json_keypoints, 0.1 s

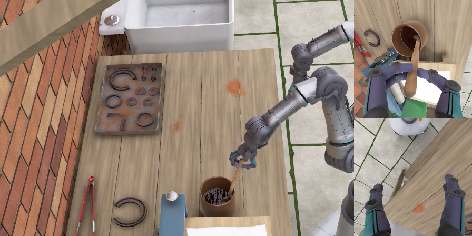R 325 8 192, 0 0 -100, 0 100 0, 83, tips 0 -50 96, 8 49 97, -8 49 97. L 227 408 260, 20 28 -94, -82 -47 -32, 5, tips 0 10 84, 8 -5 84, -8 -7 86. Camera -475 1110 1680, 53 -38 -76, -67 -73 -10
{"right": {"points": [325.3, 8.0, 311.8, 325.5, -43.5, 191.8, 325.4, 59.7, 191.8], "thumb": [0.0, -49.8, 96.1], "index": [7.6, 49.0, 96.9], "middle": [-7.6, 49.0, 96.9]}, "left": {"points": [202.4, 374.6, 372.8, 216.1, 402.3, 256.2, 236.9, 414.2, 264.1], "thumb": [0.0, 10.1, 84.3], "index": [7.6, -5.3, 83.7], "middle": [-7.6, -7.5, 85.9]}}

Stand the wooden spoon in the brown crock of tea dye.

{"right": {"points": [325.4, 8.0, 311.8, 325.6, -43.5, 191.8, 325.6, 59.7, 191.8]}, "left": {"points": [202.4, 374.7, 373.3, 217.5, 403.2, 257.2, 235.5, 413.4, 264.1], "thumb": [0.0, 9.6, 83.8], "middle": [-7.6, -6.5, 84.9]}}
